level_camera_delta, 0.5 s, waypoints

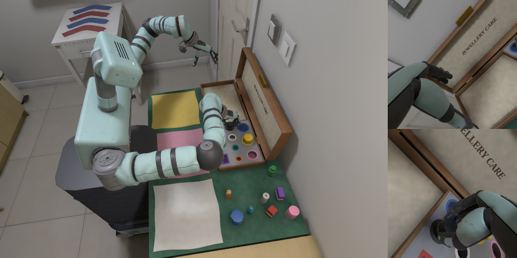R 116 831 644, 0 100 2, 99 0 13, 20, tips 12 21 104, 18 53 105, 3 54 105. L 9 621 839, 0 100 0, -99 0 -13, 81, tips 13 10 103, 18 -89 104, 3 -90 105. Base. Camera 883, -5 80 60, 100 7 0

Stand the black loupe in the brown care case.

R500502500500500500486t500503500i500498500m500499500 L500500500500500500500
